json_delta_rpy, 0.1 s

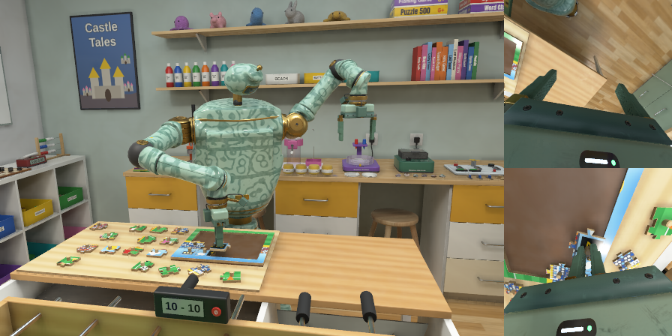R 528 -121 61, 0 1 -100, 99 12 0, 11. L 354 415 359, 0 0 -100, 0 100 0, 110. Base. Camera 1690 -174 555, -97 14 -21, 15 99 -2

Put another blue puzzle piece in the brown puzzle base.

{"right": {"position": {"x": 0.2, "y": 0.1, "z": -2.3}, "rotation": {"roll": 0.0, "pitch": 0.0, "yaw": 0.3}, "grip": 0.00}}
